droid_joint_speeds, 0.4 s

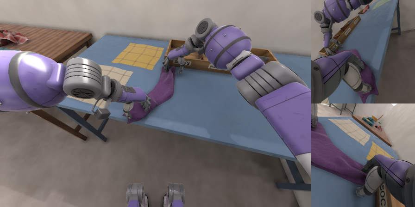R joints 107 20 -55 47 87 -75 -54, 679 -97 18, 0 0 -100, 30 95 0, 55, tips 15 12 125, 21 81 126, 4 82 125, -13 82 121. L joints 122 55 -97 134 66 -53 28, 413 68 19, -3 4 -100, -54 84 5, 54, tips 16 -11 125, 21 -80 125, 4 -81 126, -12 -80 122. Torso joints 282. Base. Head 0 54. Camera 196 -1 374, 59 0 -81, 0 -100 0

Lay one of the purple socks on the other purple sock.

[-0.01, 0.02, 0.00, 0.05, 0.00, 0.00, 0.03, 0.43, 0.000, 0.000, 0.000, 0.000, 0.000, 0.000, -0.003, 0.000, 0.001, 0.000, 0.000, 0.000, 0.00, 0.00, 0.00, 0.02, -0.01, -0.01, 0.02, 0.45, 0.000, 0.000, 0.000, 0.000, -0.004, 0.000, 0.000, 0.003, -0.001, 0.000, -0.004, 0.000, 0.000, 0.000, 0.000, 0.000, 0.00, 0.00]
